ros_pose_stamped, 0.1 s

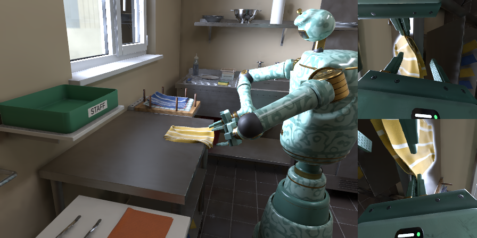R 501 -59 900, 88 16 -44, 43 7 90, 3. L 462 19 881, 81 -38 -44, -40 19 -90, 70. Base. Camera 358 1249 1413, 23 -91 -34, -97 -25 3
right_pose: {position: {x: 0.5010, y: -0.0593, z: 0.9000}, orientation: {x: 0.546, y: 0.650, z: 0.408, w: 0.337}}
right_gripper: {position: 0.0027}
left_pose: {position: {x: 0.4619, y: 0.0192, z: 0.8814}, orientation: {x: -0.454, y: 0.716, z: -0.446, w: 0.286}}
left_gripper: {position: 0.0700}
base: {forward: 0.0000, left: 0.0000, turn_left: 0.000}

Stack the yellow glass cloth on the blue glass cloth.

right_pose: {position: {x: 0.5011, y: -0.0592, z: 0.9000}, orientation: {x: 0.546, y: 0.650, z: 0.408, w: 0.337}}
right_gripper: {position: 0.0002}
left_pose: {position: {x: 0.4713, y: 0.0068, z: 0.8768}, orientation: {x: -0.454, y: 0.717, z: -0.446, w: 0.285}}
base: {forward: -0.0002, left: 0.0001, turn_left: 0.000}
